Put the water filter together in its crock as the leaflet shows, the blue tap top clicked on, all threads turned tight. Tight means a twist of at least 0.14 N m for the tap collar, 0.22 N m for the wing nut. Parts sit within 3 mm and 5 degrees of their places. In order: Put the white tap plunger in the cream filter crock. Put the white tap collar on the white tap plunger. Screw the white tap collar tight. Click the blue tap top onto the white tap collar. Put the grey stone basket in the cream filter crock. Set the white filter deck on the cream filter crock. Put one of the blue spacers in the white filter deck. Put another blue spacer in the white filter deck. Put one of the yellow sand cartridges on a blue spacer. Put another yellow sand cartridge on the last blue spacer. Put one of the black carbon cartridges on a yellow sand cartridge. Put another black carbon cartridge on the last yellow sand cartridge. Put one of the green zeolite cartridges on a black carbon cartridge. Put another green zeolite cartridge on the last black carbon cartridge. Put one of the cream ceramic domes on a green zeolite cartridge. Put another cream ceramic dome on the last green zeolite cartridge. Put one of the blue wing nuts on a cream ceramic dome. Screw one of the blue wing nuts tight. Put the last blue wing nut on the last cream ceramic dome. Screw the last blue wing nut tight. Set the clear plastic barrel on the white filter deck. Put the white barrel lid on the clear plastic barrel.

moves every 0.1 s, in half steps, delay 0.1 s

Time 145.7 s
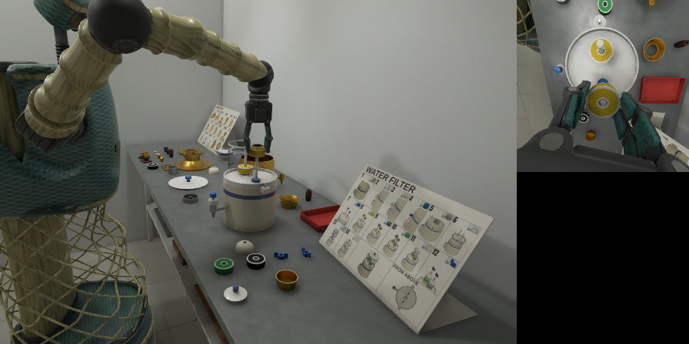C517 R504567524500600500599500515052e435481429

R502578501e522530502
R500574500e519526503
R500560500e516522503
R499542502e512516502
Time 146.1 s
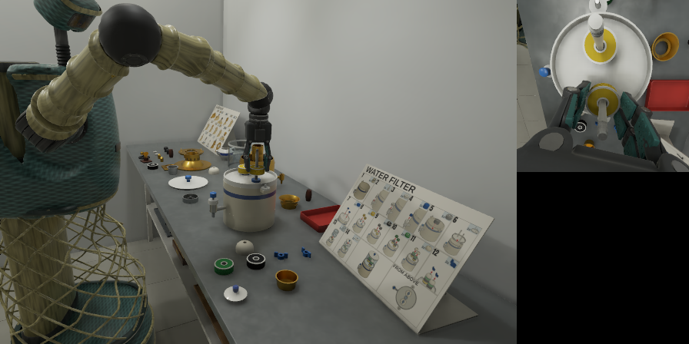C517 R504582524500600500599500515052e439487430

R499522502
hold
hold
R500502500499500502511
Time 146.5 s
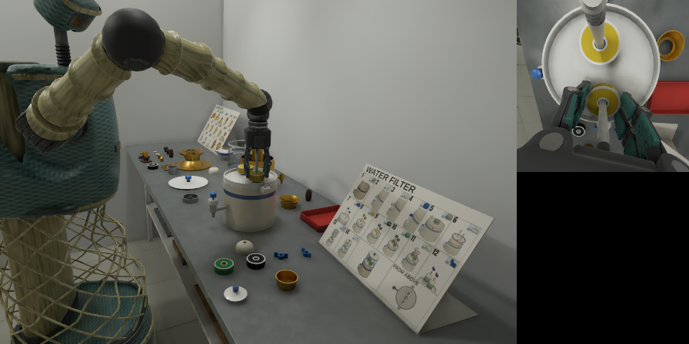C517 R504585524501600500599499515052e440488430

hold
hold
hold
R499486502
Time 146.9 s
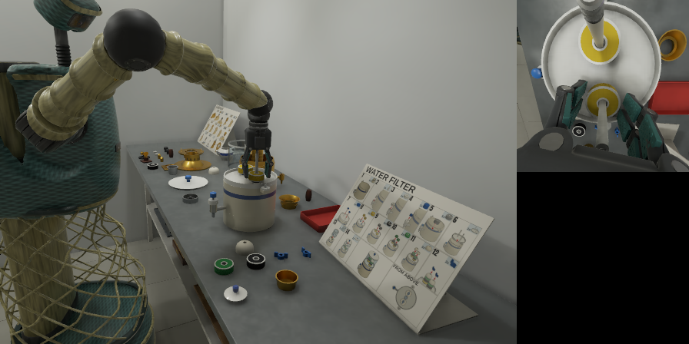C517 R504585524500600500599500515063e440488430

R499466502
R499438502
R500414500e477472494
R498404499e477472494
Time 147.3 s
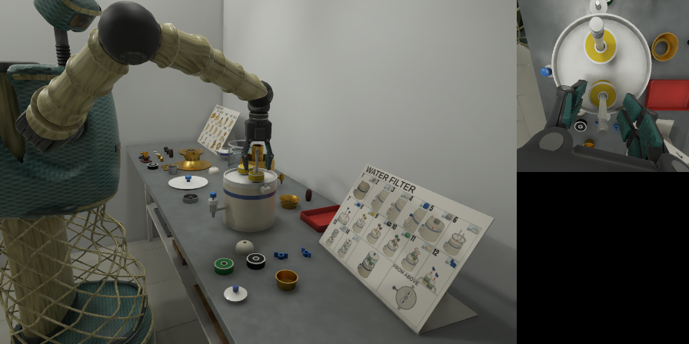C517 R504573524500600500599500515063e437484430

R498406499e477472496
R499424486e475480489
R498454462500498500500e472496471
R498486433500496500500e469514453
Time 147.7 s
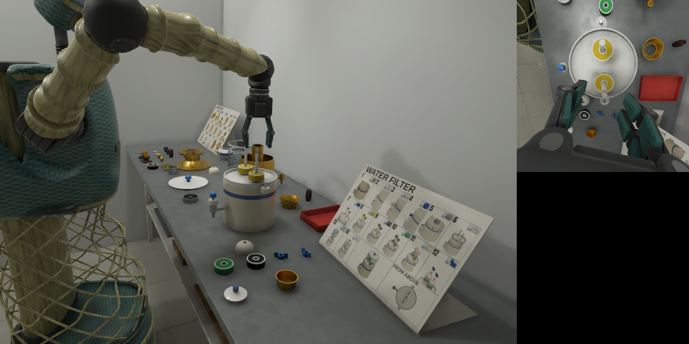C517 R504557520500600500599500516063e431480426

R499518413500494500500e466530441
R499540408500492500500e467540436
R498552412500492500500e470546439
R497558417499492502500e474546447
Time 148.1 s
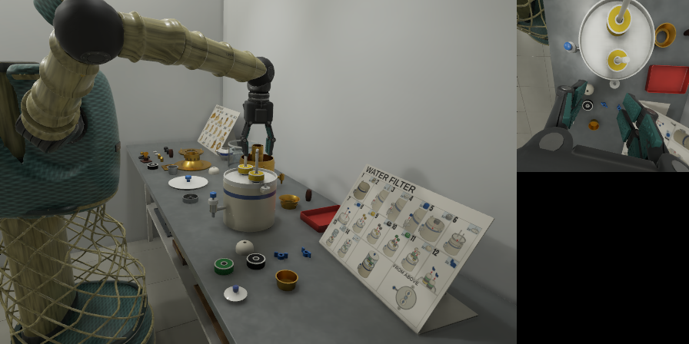C517 R503566499500600501598500522063e424488412

R497566422497490500500e474548450
R497570425498490499500e476550454
R498576428500492500500e475548455
R497578432500492500500e480548462
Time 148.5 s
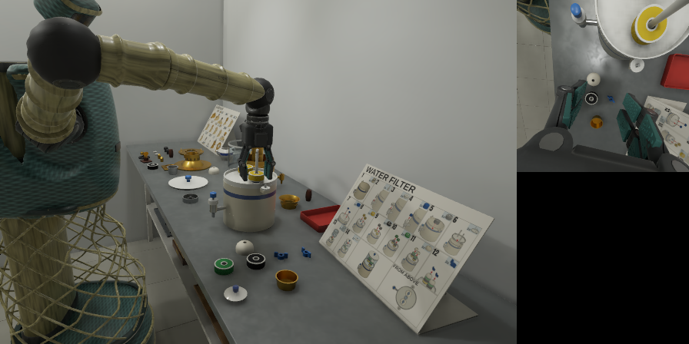C517 R503579484500600501596500528063e418499402

R499582442498492499500e484546469
R498588449498492499500e491548474
R499590455500492500500e494544479
R499594460500492500500e499536486
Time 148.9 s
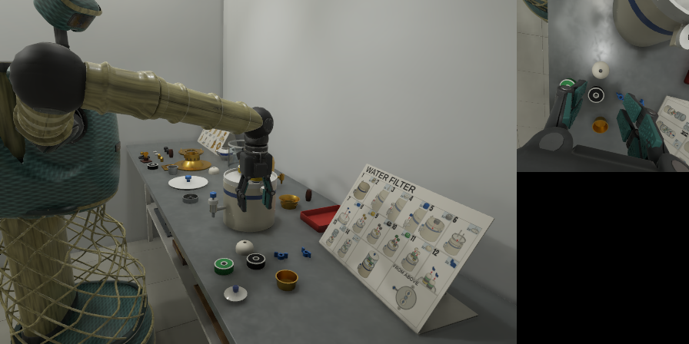C517 R503598472500600501594500534063e416509396

R500594472498492499500e506536492
R500582484498494499500e511532496
R498562493
R498536499500498500500
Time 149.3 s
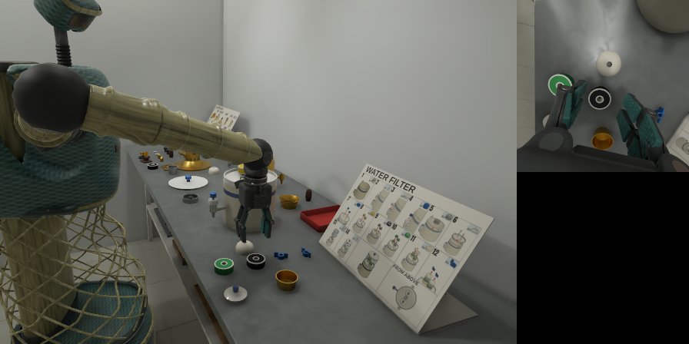C517 R503616468500600500593500538063e418515395

hold
R499500502
hold
hold
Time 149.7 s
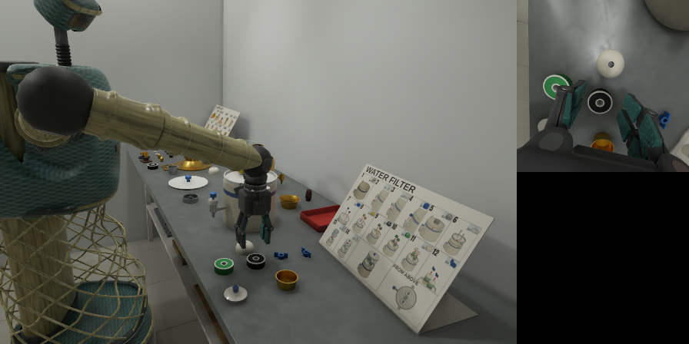C517 R502618468500600500592500539063e418515395

hold
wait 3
R507506485
R514516470
R513532472
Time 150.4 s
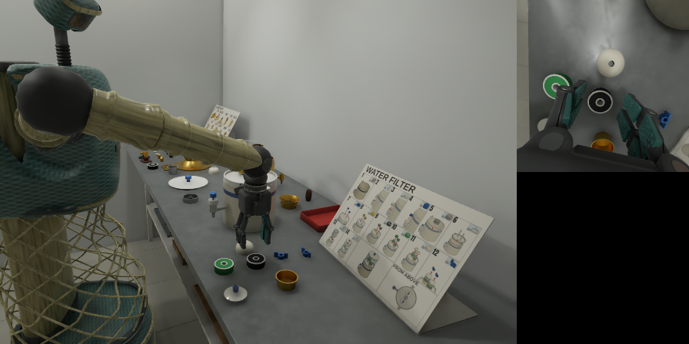C517 R503619466500600500592500538063e418516395

R507546485
R504548495
R501538498e509516502
R500522500
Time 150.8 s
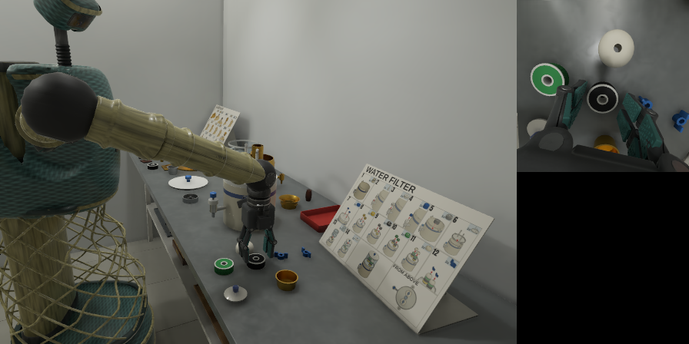C517 R505628462499600500592501539063e420519396

hold
R499498502
R497498503498500499460
R499498502500500500460
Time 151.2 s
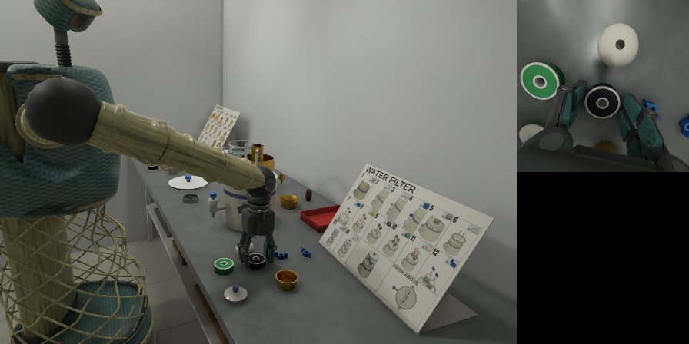C517 R505630462500600500592500538063e420519396

R500498500500500500460
R500500500500500500490
R499500502500500500490
R499500502500500500490
hold
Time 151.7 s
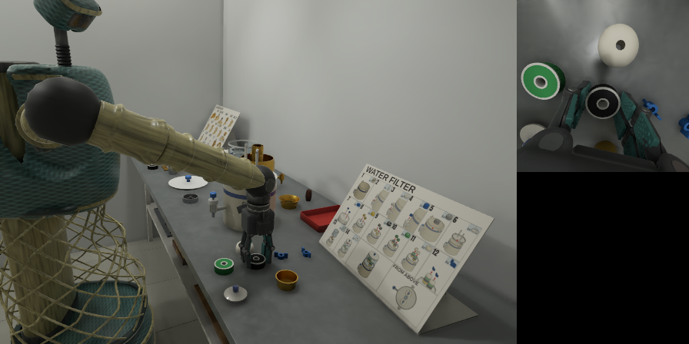C517 R505630462500600500592500539051e420519396

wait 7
R499476502
R499450502
R499420510e481480492
R499400520e483474496
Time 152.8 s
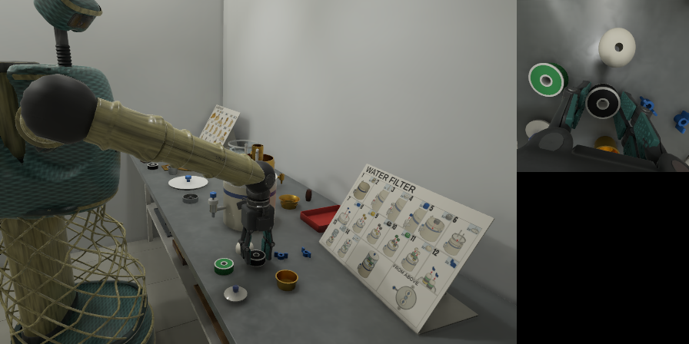C517 R505623462500600500592500538051e417517394

R498394530e489464504
R499396538500500500500e497462510
R498398546e503460515
R499402551
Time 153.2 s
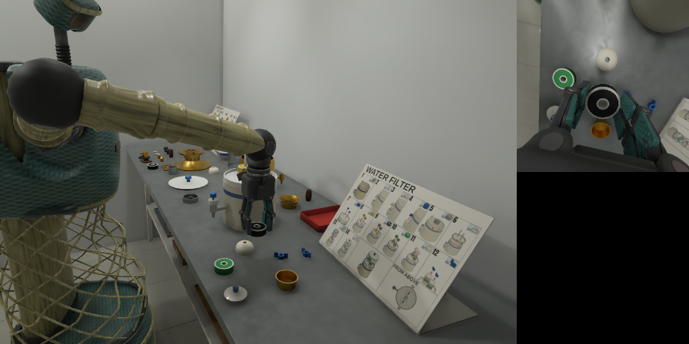C517 R505601469501600500592499538051e416509396

R498406556
R498406561
R499408564e516456531
R499412567
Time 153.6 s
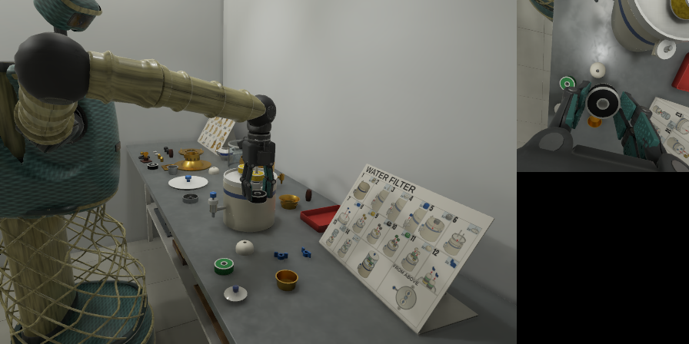C517 R505580481501600500592499538051e418499402

R499418570
R498420574
R497422581e524454549
R496426583e526456553
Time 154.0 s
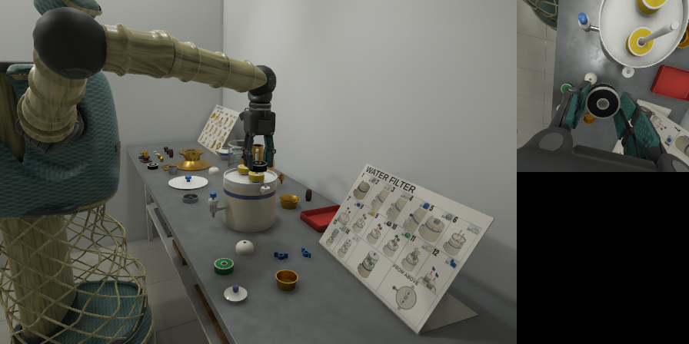C517 R504562496500600500592500538051e423488412

R498436587e528456557
R498446590e530458561
R499474585e531470557
R498502574
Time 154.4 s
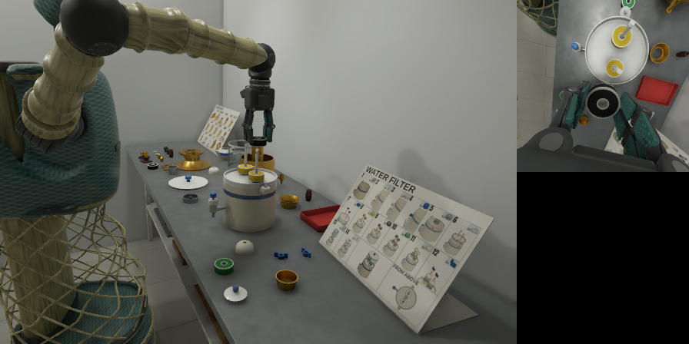C517 R504550515500600500592500538051e429479425

R498526546
R501536521
R499526504
hold
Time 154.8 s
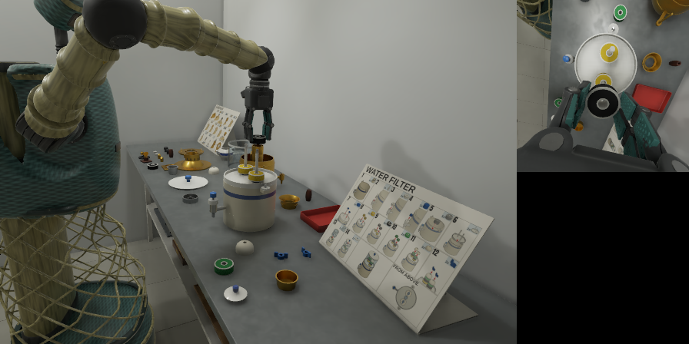C517 R504555524500600500592500538051e432479429

hold
hold
R502506501
R502514501
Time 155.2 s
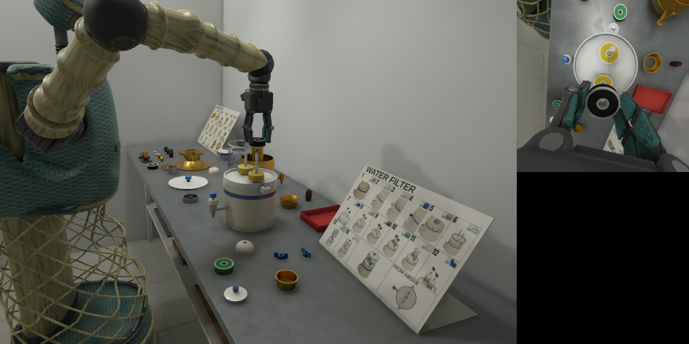C517 R504555524500600500592500538051e433479429

R502518501
R499522502
R499534502e510516498
R500548503e515522497
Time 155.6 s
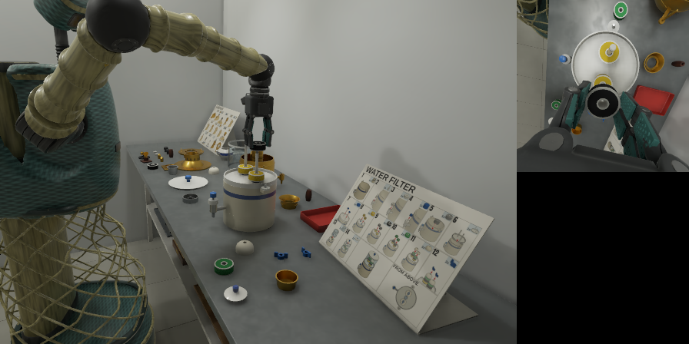C517 R504561524500600500592500538051e434481429

R502568501e518526500
R500576500e520526501
R500568500e517524501
R500550500e513518500
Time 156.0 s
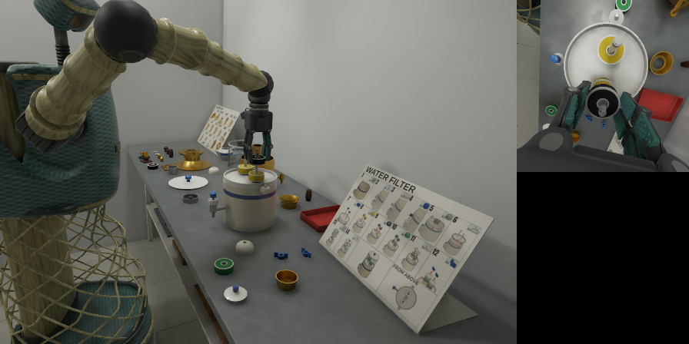C517 R504576524500600500592500538051e438486429

R500526500
hold
hold
R500500500500500500512
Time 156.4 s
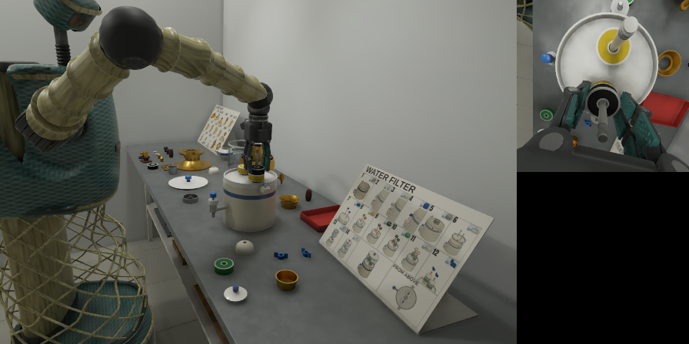C517 R504580524500600500592500538051e439487429

hold
hold
hold
R499490502
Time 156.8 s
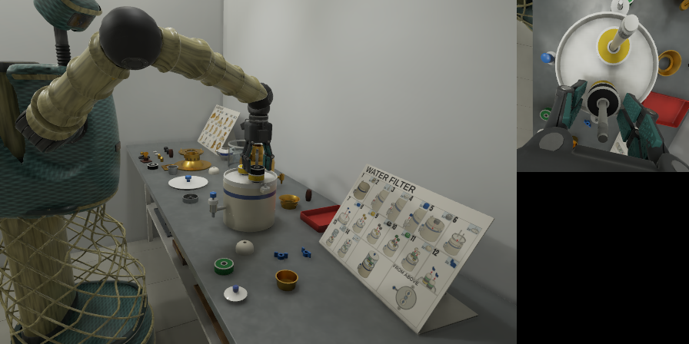C517 R504580524500600500592500538063e439487429

R499474502
R499452502
R499432502
R499420502e483478499
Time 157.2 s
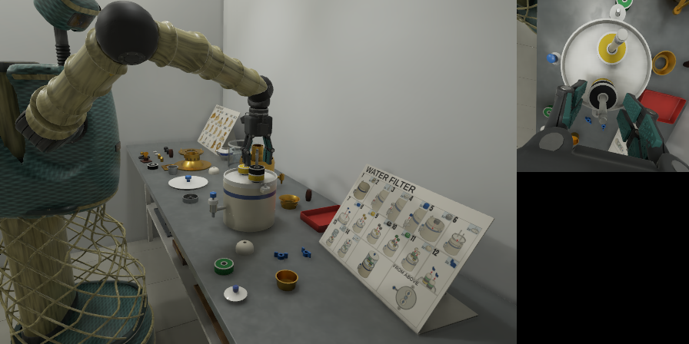C517 R504570524500600500592500538063e436483429

R499418502e484480500
R500432500
R500452500
R499472502
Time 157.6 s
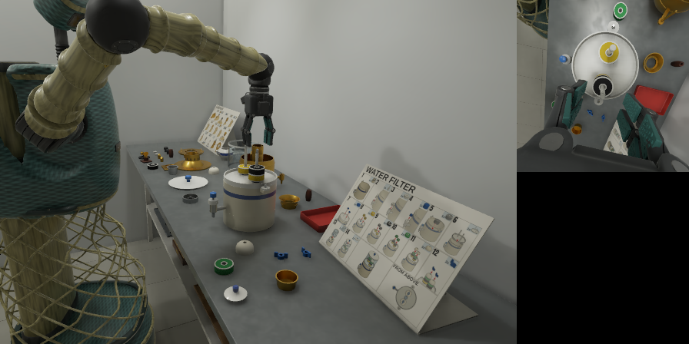C517 R504556524500600500592499538063e433479429

hold
hold
hold
hold
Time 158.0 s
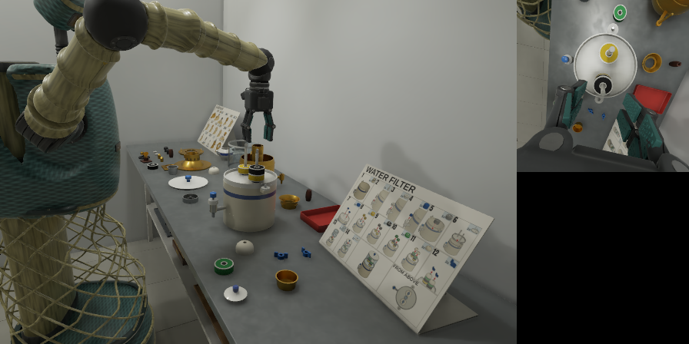C517 R504554524500600500592500538063e432479429

hold
B497500505
B492500515
R499498502 B487500527
R498496506 B483499537
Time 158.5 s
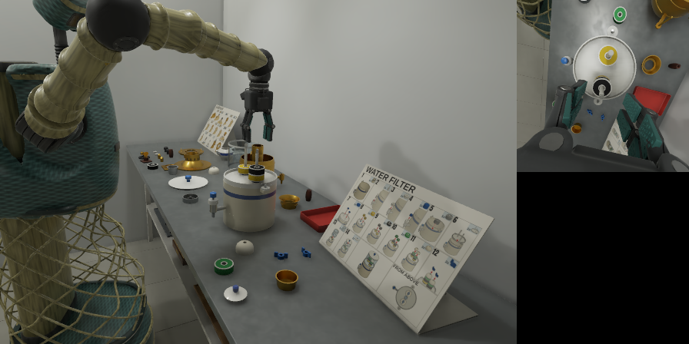C517 R503555528500600500591500541063e434479433

B478499547
R499500504 B473499556
B469498564
R497498503 B466498570
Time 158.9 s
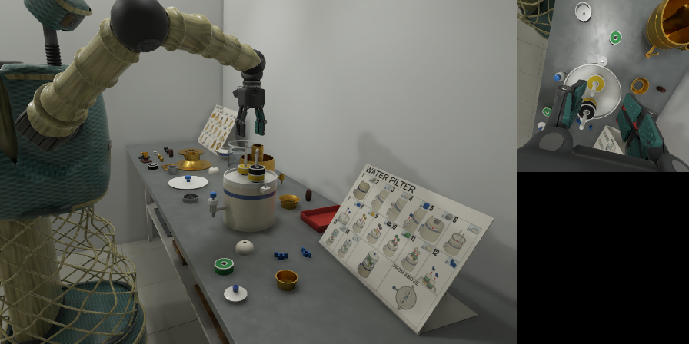C517 R494554554500600500584500554063e442478451

B464498573
R500500500500498500500 B462497578
B461497580
R497500503 B461497579
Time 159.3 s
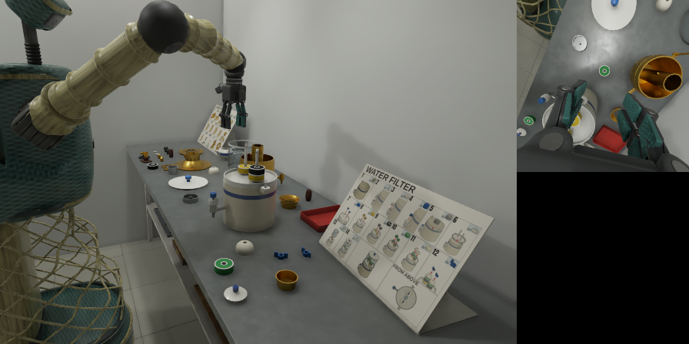C517 R474555590500600500569500572063e446479478

B462497577
B464497573
R501500498 B466498569
B468498564
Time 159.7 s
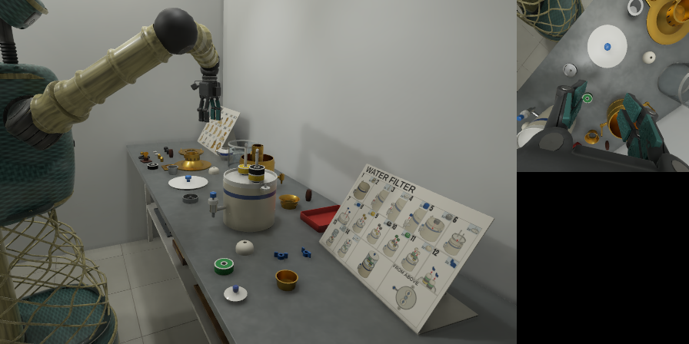C517 R446555620500600500551500586063e445478504

B472498556
R500500500 B477499547
B481499538
R503500497500502500500 B486499528
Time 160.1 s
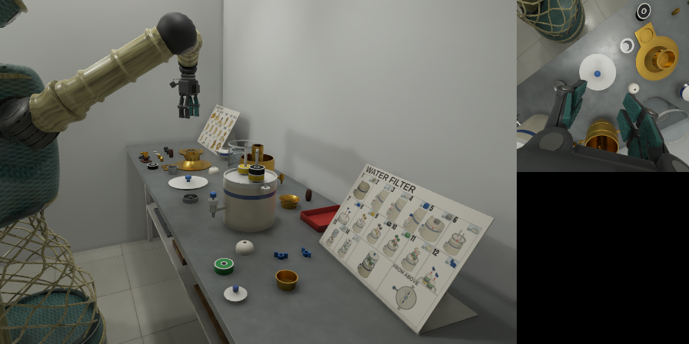C517 R423554636500600500536500593063e441478520

B491499518
R501500498
hold
R503500500
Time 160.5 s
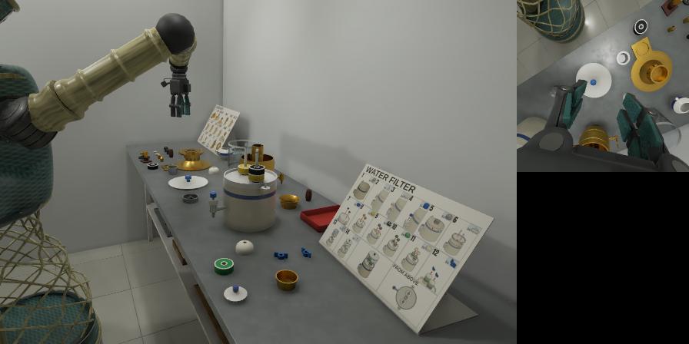C517 R416554639500600500533500594063e439478523

hold
hold
hold
hold
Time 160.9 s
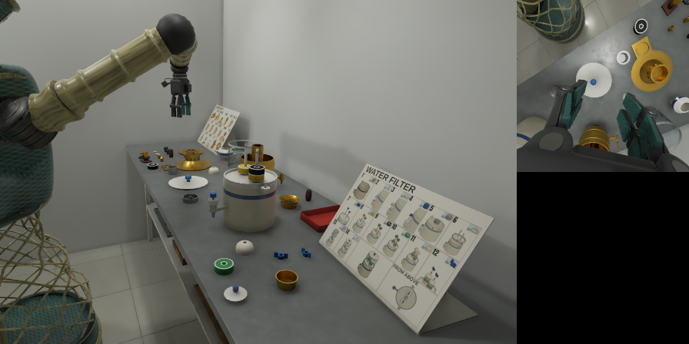C517 R416554639500600500533500594063e439478523

R484514513
R464528527500496500500
R444546542500492500500
R434556551500488500500e489510572
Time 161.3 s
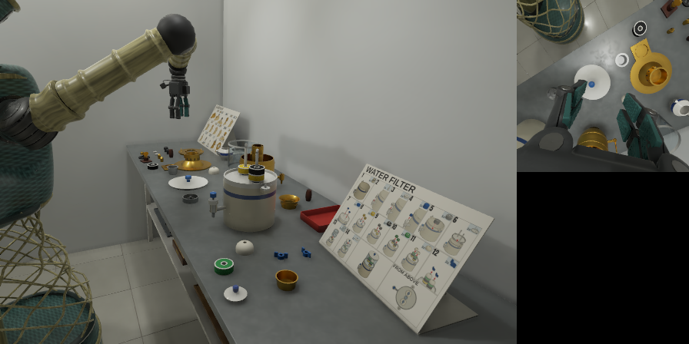C517 R412559643500600500531500595063e438478530

R430564553500484500500e489516582
R428566555500484500500e485516584
R427566556502484501500e481518586
R428566555502484501500e479522584
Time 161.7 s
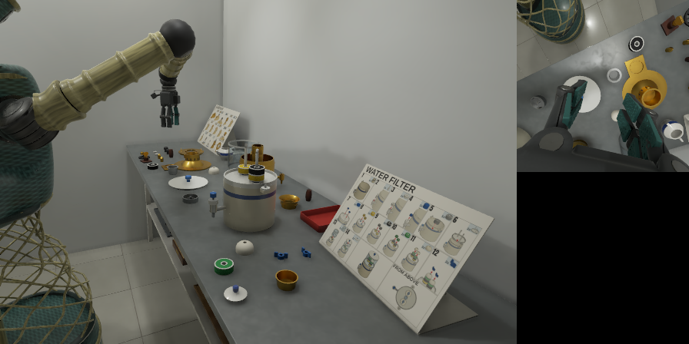C517 R395574656500600499519501598063e434481549

R431568552502484501500e478526583
R431570552503482500500e475530583
R432570553503482500500e473532582
R431572552502484501500e469536584
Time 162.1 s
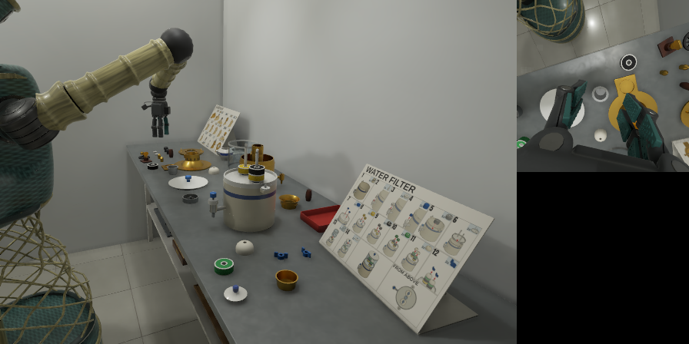C517 R382587666500600500508500600063e428487567

R434576551502484501500e469540581
R438578547500484500500e469544578
R443580544503484500500e470550574
R450584539503486500500e472550565
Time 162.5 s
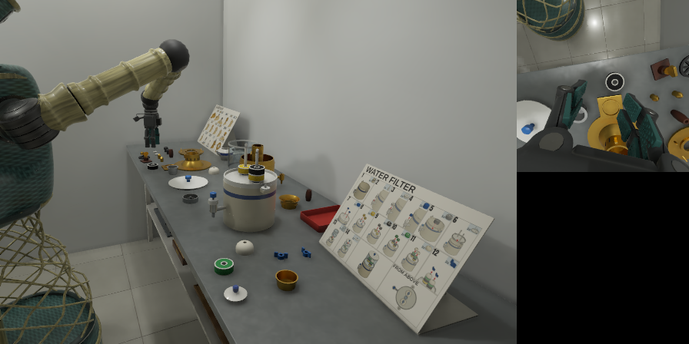C517 R368604677500600499496501600063e421497585

R467572527502490501500e479542547
R483552514e490530528
R493526505e497514510
Re502506501
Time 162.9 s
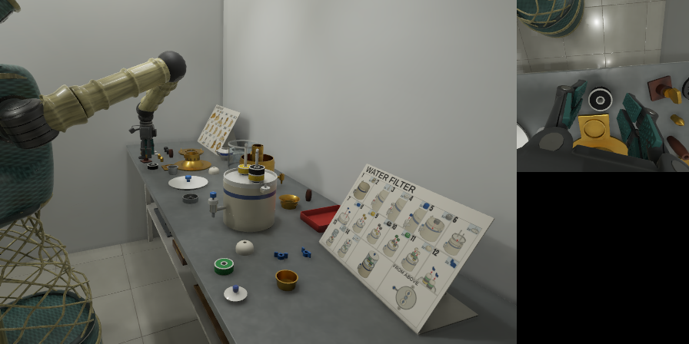C517 R361618681500600499490501599063e418504592

R501500498501500498500
hold
R500500500
R502500501
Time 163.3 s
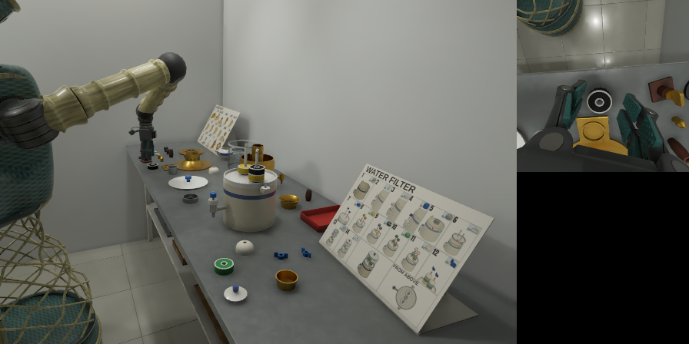C517 R362618681500600500490500599063e418504592

R517506501
R533516501
R530534502
R517546501
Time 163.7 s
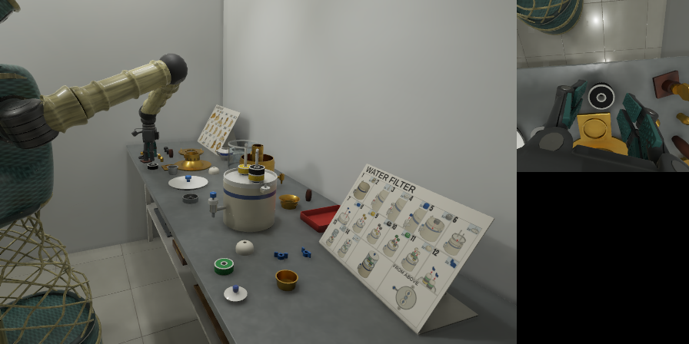C517 R367622682500600500490500599063e420506591

R506546502e505532509
R502538501e504526508
R501524498
hold
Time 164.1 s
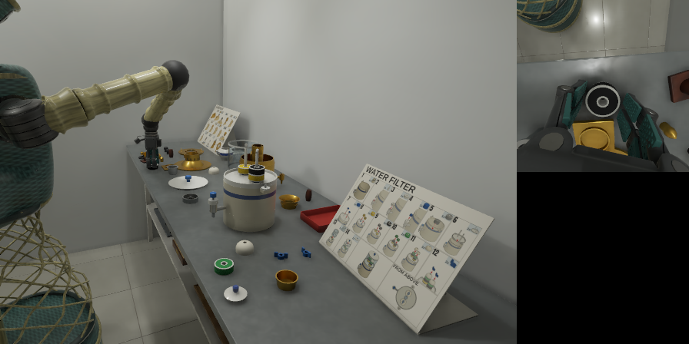C517 R368630682500600500490500599063e420511593

hold
R498500499500500500460
R500500500500500500460
R500500500500500500460
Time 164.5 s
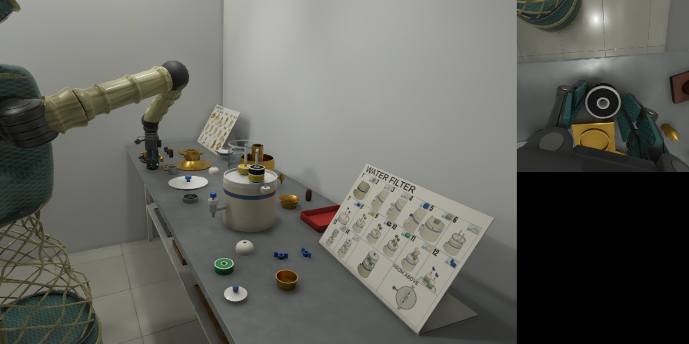C517 R368630682500600500490500599052e420511593

R500498500500500500460
R500498500500500500490
R500500500500500500490
R500500500500500500490
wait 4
R498476499
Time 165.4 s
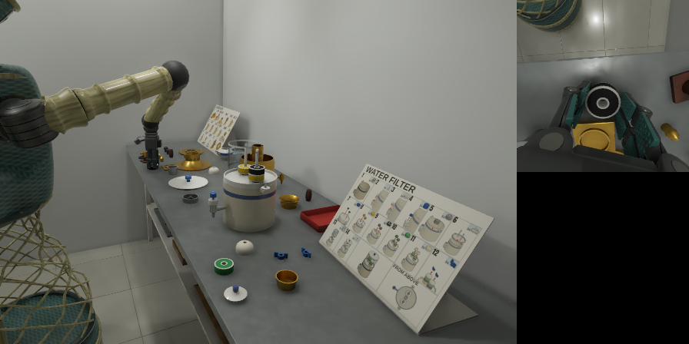C517 R368630682500600500490500599052e420511593

R501448498
R514420496e511460468
R528406492e517456457
R540402489e521454450
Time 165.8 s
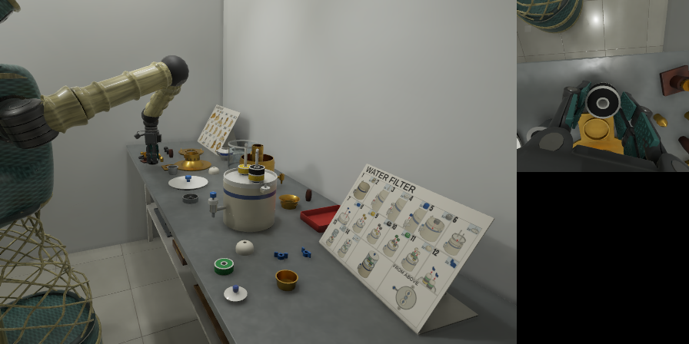C517 R370618681500600500490500599052e422503587

R549402488e524458447
R554408485e524464447
R560410485e522466445
R564412483
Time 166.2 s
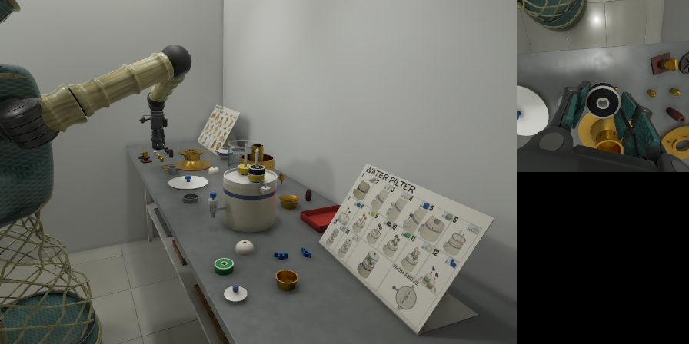C517 R381597678500600500490500599052e427494575

R567412483
R567418483e518476447
R569418482e519480449
R572422482e517482452
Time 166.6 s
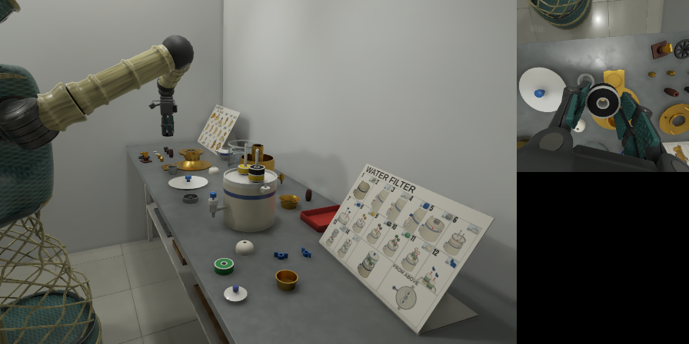C517 R395579675500600500490500599052e432489563

R575422482e514482452
R576426480e513484453
R578428479e512486458
R578434479e512490461
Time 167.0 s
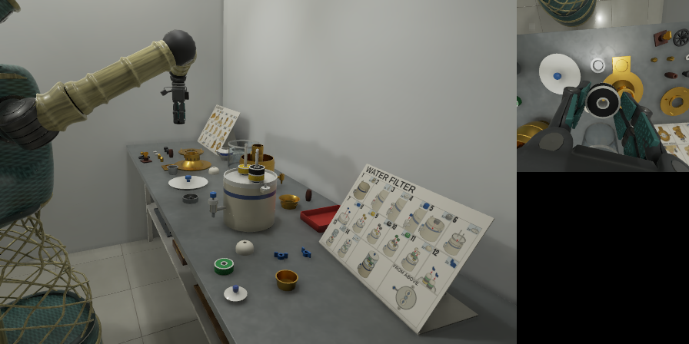C517 R414560670500600500490500599052e435485553

R576444480
R558470486
R536494491
R515502497
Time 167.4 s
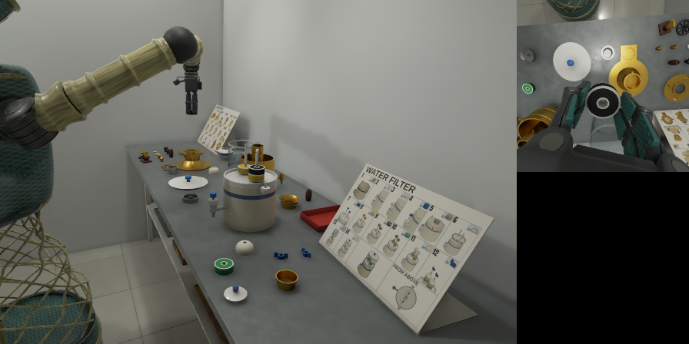C517 R426553666499600500490500599052e437485547

R503500500
hold
hold
B500500499
